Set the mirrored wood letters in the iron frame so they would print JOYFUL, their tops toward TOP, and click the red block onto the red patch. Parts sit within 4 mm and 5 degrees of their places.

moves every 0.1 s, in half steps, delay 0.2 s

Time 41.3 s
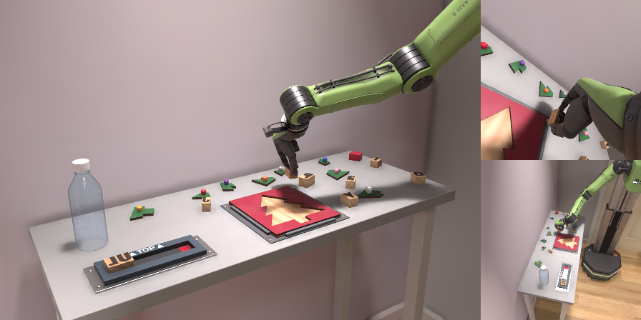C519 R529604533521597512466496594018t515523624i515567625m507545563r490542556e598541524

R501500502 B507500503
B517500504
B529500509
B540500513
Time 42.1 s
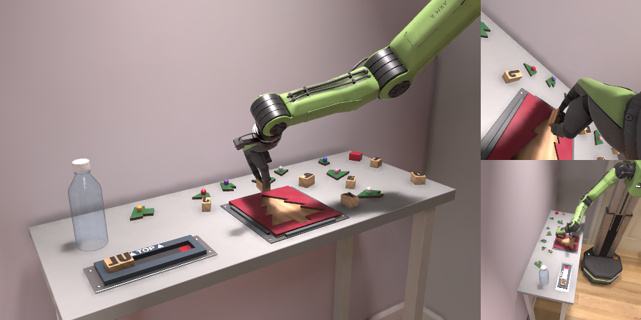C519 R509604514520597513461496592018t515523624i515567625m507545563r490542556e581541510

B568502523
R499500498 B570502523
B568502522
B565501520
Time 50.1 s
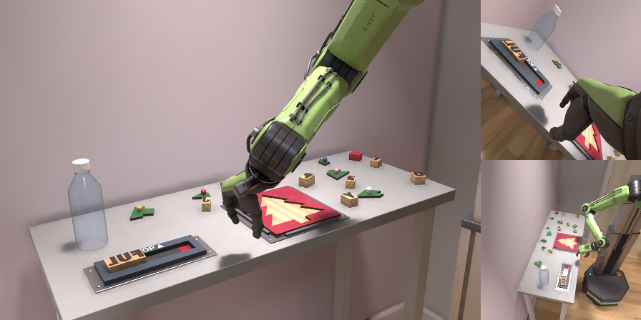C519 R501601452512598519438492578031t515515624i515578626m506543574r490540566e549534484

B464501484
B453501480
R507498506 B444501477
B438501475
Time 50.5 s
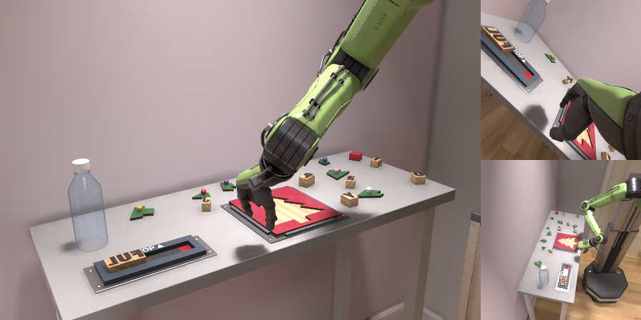C519 R513601466513598518442492581031t515515624i515578626m506543574r490540566e563534496

B434502472
R502500501 B433502472
B435502474
B440501476
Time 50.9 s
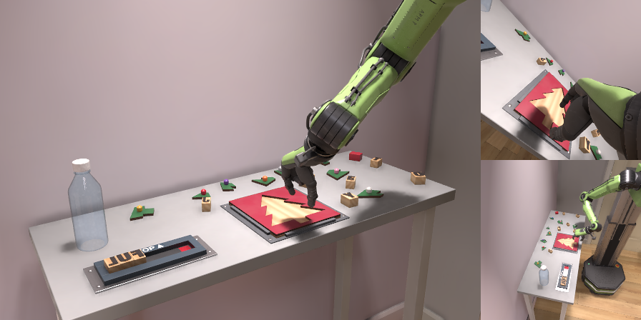C519 R535601489514598517447492585031t515515624i515578626m506543574r490540566e582534512

B445501478
B454501481
R497500495 B466501485
B478500491
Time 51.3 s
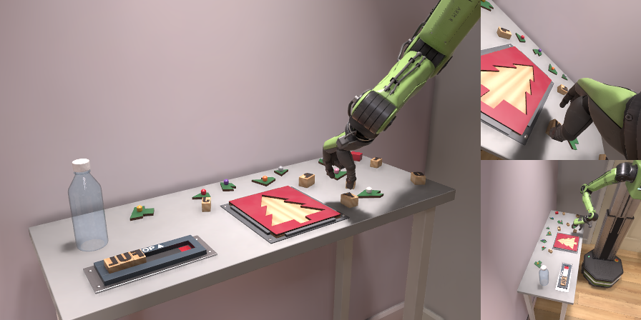C519 R562601513515598516454492588031t515515624i515578626m506543574r490540566e615534535

B489500497
hold
hold
R498500499
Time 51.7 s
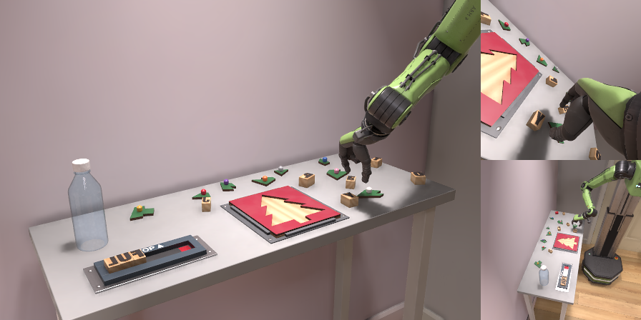C519 R568601517515598516455493589031t515515624i515578626m506543574r490540566e621534538

hold
hold
hold
hold
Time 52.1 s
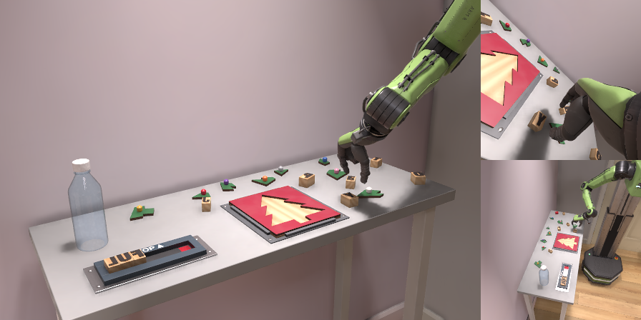C519 R568601517515598516455492589031t515515624i515578626m506543574r490540566e621534538

hold
R495510497498500499500
R491520494496500499500
R487530493495502497500
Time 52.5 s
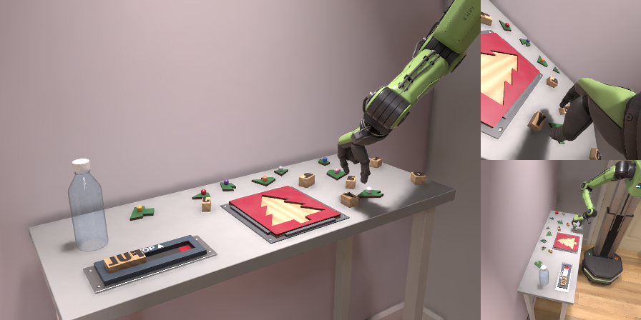C519 R567602517515598515455493589031t515515624i515578626m506543574r490540566e621534538

R486536492495502497500
R487538493495502497500
R493534496494500498500
R497528497494500498500
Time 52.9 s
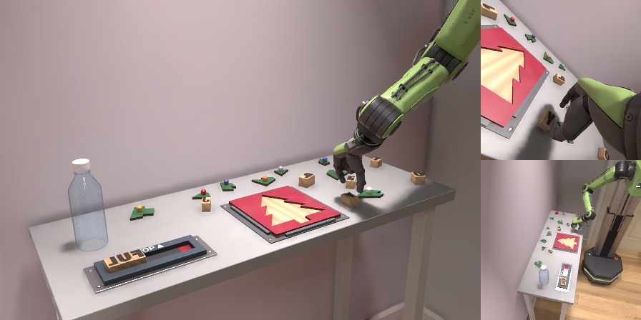C519 R565609515518598512456497590031t515515624i515578626m506543574r490540566e621539533

R498522499
R498516499
R500510500
R501504498500500500500
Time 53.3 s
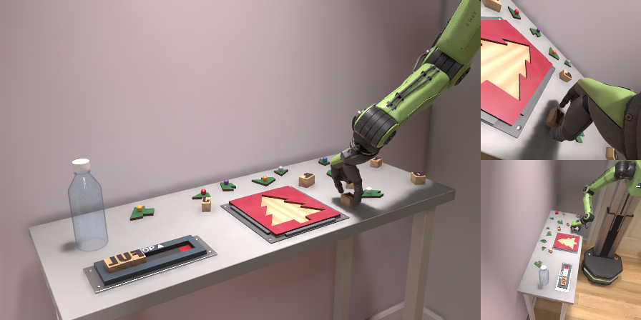C519 R564614515519598509456500590031t515515624i515578626m506543574r490540566e621541531

hold
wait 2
Rt500505500i500494500
hold
Rt500505500i500494500
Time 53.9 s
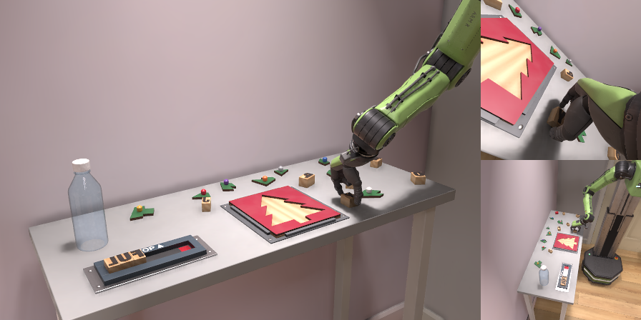C519 R564615515519598508456501590031t515515624i515578626m506543574r490540566e621541531

Rt500504500i500493500
Rt500504500i500493500
Rt500504500i500493500
Rt500502500i500496499
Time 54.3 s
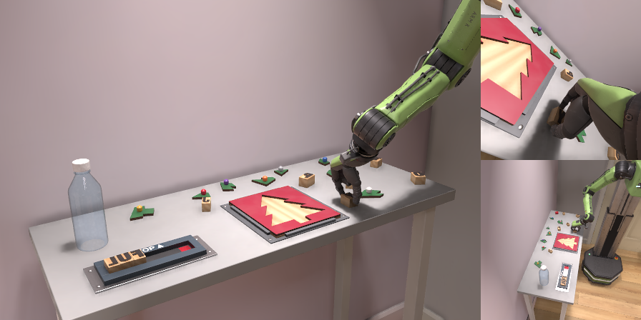C519 R564614515519598508456501590020t515521625i515570626m506543574r490540566e621541531

Rt501507499i501492498m500500498r500500498
R500500500t501512497i502489496m500500497r500500497
Rt501513497i502489497m500500497r500500497
R500492500t500514497i501487497m500500497r500500497
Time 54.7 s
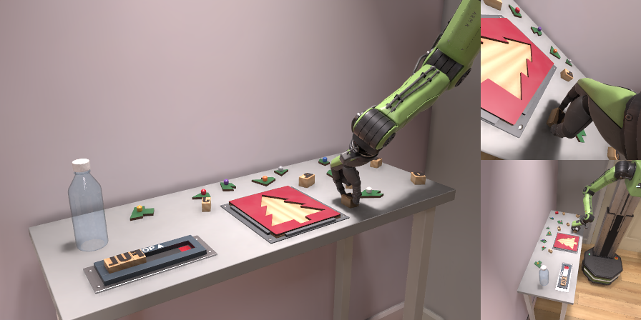C519 R564614515519598509456501590019t515522625i515567626m507544573r490540565e621541531

R500482500504500501500m500500497r500500497
R500466500506500502500m500500497r500500497
R498454499507498504500m500500497r500500497
R484452500507496506500
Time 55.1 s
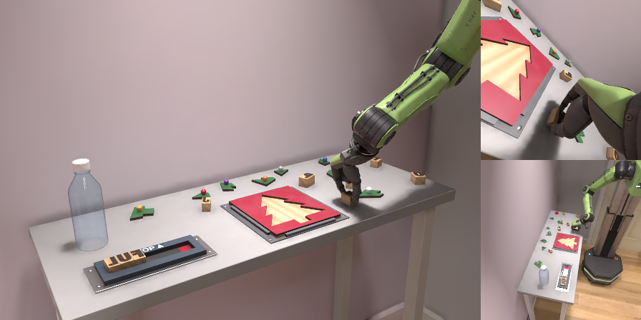C519 R564613515519598510456500590018t515523624i515567626m507544570r490540561e621540532

R462464504507496506500t502513497m500500497r500501497
R431476511507494506500
R401480516509494506500m500500497
R379482520507498506500m500501498r500501499
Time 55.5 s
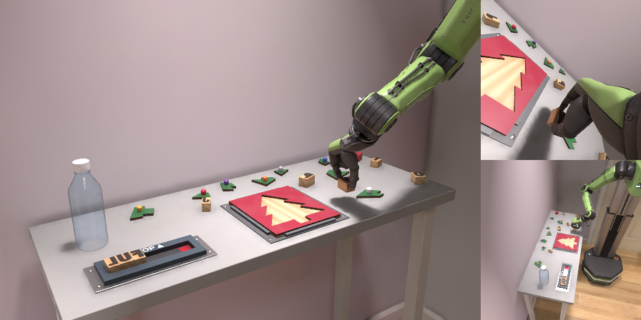C519 R560604516515598514455494589018t515523624i515567626m507544566r490541558e617537534

R370486522505502505500
R371494520501508502500
R378502516497516497500
R396510510493518494500
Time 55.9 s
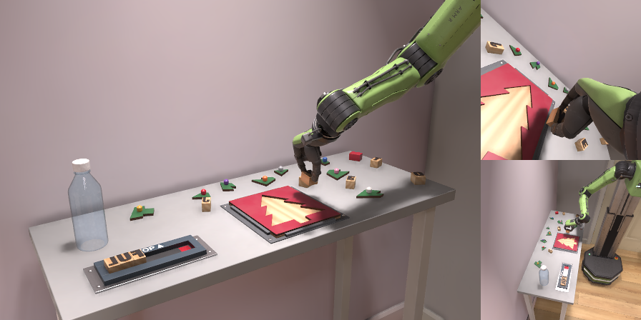C519 R533600520511597520454487588018t516523624i515567626m507545563r490542556e599540526

R424514505491516494500t500512497r500501500
R454514501491514494500
R476510498495510495500
R490504497497504497500
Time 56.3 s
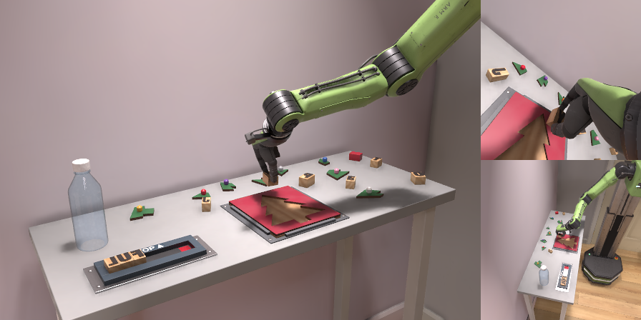C519 R515602522517598514464493593018t516523624i515567626m507545563r490542556e586541515

hold
R500500500500500500500
hold
hold
B503500501
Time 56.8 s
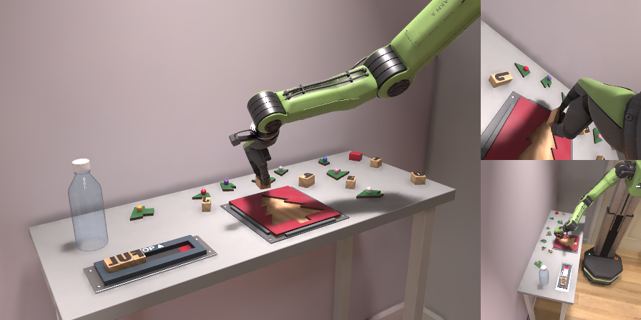C519 R512604521521597510468497595018t515522624i515567626m507545563r490543556e581540510

B512500506
B526500513
B539501520
B550501525
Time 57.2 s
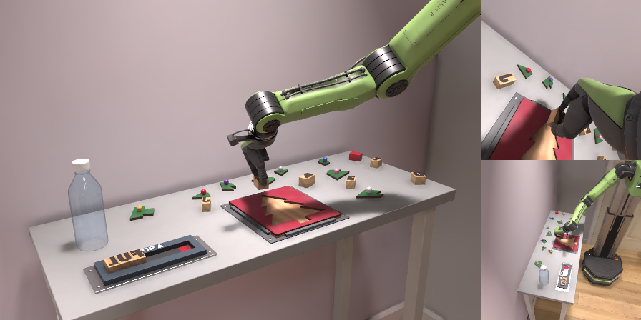C519 R509603519520597510467497594018t515522624i515567626m507545563r490543556e579540509

R494502492 B558501528
B563502529
B565502531
B563502529
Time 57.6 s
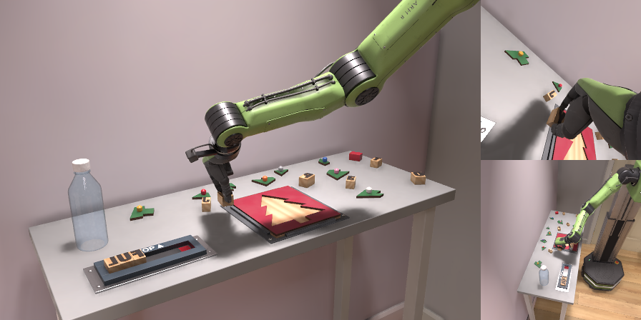C519 R482604490519597512459497591018t515522624i515567626m507545563r490543556e552540485

B558501526
B550501524
B539501519
B527501514
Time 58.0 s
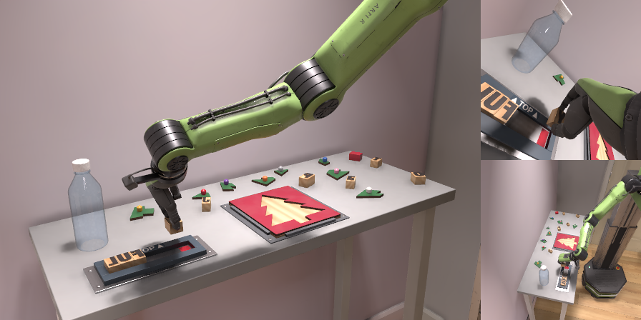C519 R459604461519597514452497588018t515522624i515567626m507545563r490543556e530540462

R505498505 B514500506
hold
hold
hold
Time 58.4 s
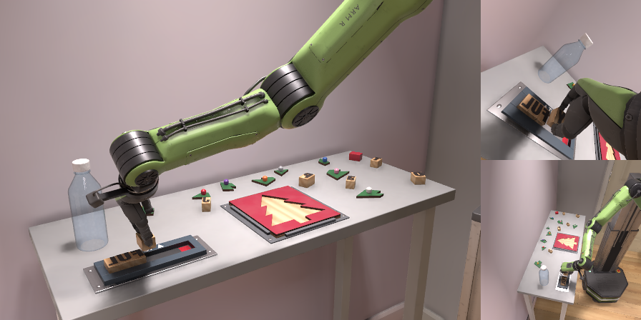C519 R453604451518597514450497586018t515522624i515567626m507545563r490543556e523540454

hold
hold
R501506502500498500500
R506510508
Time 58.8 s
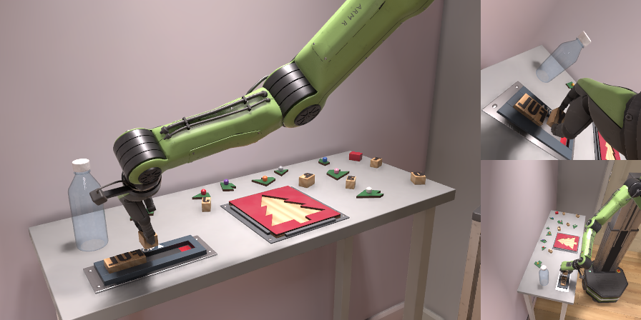C519 R453604452518597514450497586018t515522624i515567626m507545563r490543556e523540455

R508516510499498502500
R506520508t499512498
R503518505
R500514500498500499500
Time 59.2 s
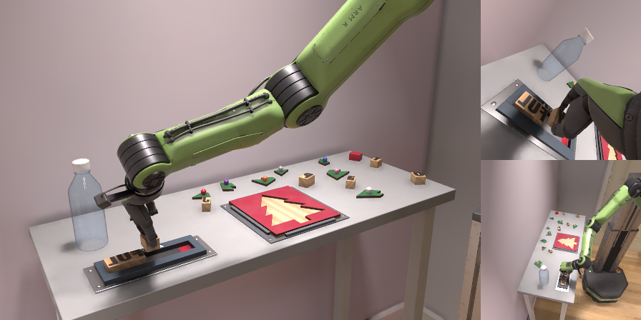C519 R454607454517598514448497586018t515522624i515567626m507545563r490543556e525541456

R500508500t501513497
R500504500
hold
hold
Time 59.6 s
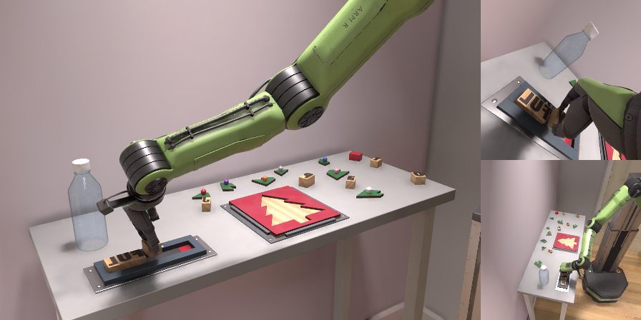C519 R454609454517598513448497586018t513522624i515567626m507545563r490543556e525541455

hold
R498500499500504500500
R496500499500508500500
R498504499
R500508500498502499500t502513498
